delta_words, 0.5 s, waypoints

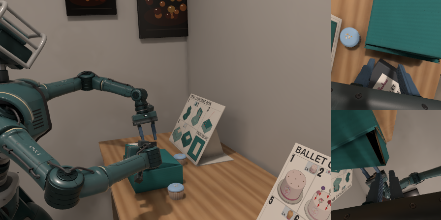R -130 396 1104, -32 21 92, -94 -18 -29, 14. L -97 428 1346, 17 95 -26, -95 9 -30, 46. Base. Camera 557, -1 21 98, 100 5 0

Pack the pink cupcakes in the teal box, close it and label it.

R right 3 down 40 away 5 tipaway 0 L left 84 up 24 away 43 tipaway 12 cw 4 tipright 28 close 16 B500500500
